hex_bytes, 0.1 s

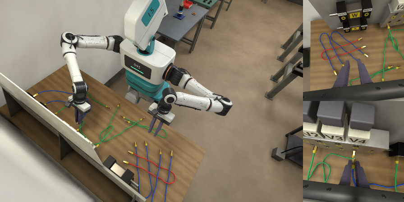R -364 961 488, -20 94 -27, -82 -1 57, 13. L 88 855 384, -20 93 -30, -83 0 56, 26. Base. Camera 1095, 8 82 57, 100 -9 0

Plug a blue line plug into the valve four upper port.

85D7FE82680A7F87F5FFF800800800800800800CBB800800800
